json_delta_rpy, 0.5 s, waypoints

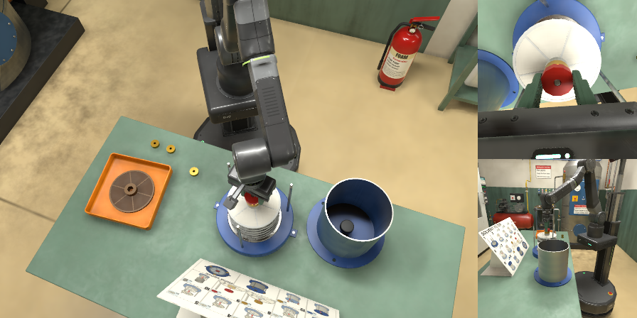R 540 -56 202, -1 0 -100, -65 -76 0, 42. Base. Camera 917 -111 1170, -45 4 -89, 20 98 -6

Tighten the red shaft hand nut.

{"arm": {"position": {"x": 0.1, "y": 0.5, "z": -0.7}, "rotation": {"roll": 0.0, "pitch": -0.5, "yaw": -65.8}, "grip": 0.29}, "base": {"forward": 0.1, "left": -0.1, "turn_left": 0.0}}
